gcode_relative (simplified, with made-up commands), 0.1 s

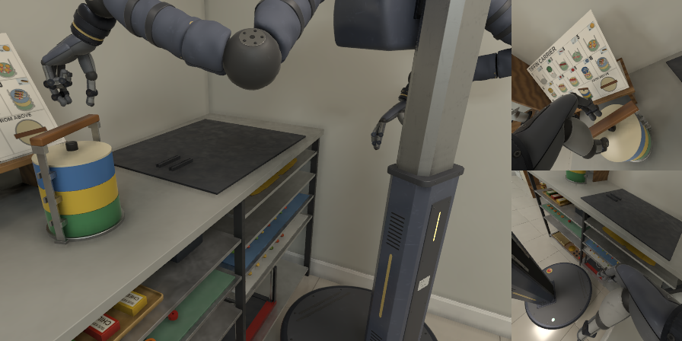R 119 -200 879, -38 7 -92, 63 74 -21, 96, tips 15 -12 123, 21 106 124, 4 106 125, -13 107 122, -28 104 102. L 270 695 1094, 1 1 -100, -67 -74 -1, 41, tips 15 -19 124, 24 -75 126, 7 -74 126, -10 -40 65, -21 -40 59. Base. Camera -576 800 1253, 77 -51 -39, -55 -84 0

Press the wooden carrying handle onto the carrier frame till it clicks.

T2 G91 G1 X-9.7 Y-23.5 Z1.8
T2 M100 (little) -0.4 1.1 0.8
